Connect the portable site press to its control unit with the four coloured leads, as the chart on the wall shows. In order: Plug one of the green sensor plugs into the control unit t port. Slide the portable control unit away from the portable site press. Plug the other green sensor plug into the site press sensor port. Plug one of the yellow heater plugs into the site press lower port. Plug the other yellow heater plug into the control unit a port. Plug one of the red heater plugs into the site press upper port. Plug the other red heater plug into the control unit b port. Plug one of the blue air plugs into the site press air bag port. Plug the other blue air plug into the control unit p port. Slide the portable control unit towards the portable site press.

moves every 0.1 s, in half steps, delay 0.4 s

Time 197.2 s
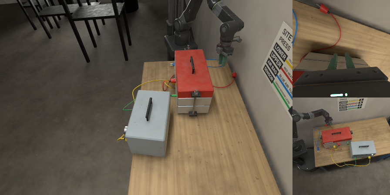C547 R609696486505599487527486405024e588602574

R513576486
R504540493498500498500
R498512500
hold
hold
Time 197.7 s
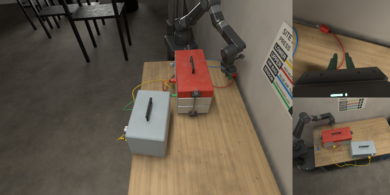C547 R623723484526596508528501404024e593620558

hold
hold
hold
R496498501
hold
hold
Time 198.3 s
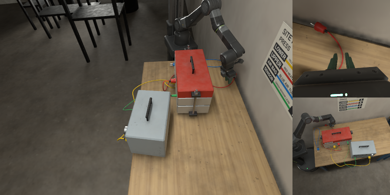C547 R623726483526596507528500404024e593621557

hold
R502506500500496500500
R502516500500494500500
R504526501500490500500
R504528499500488500500
R504530499500490500500
R502530500500492500500
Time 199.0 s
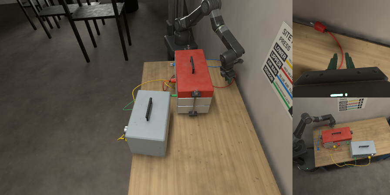C547 R623727483526596508530500404024e593622556

R500524502
R500518502
R500510502
hold
R498498502
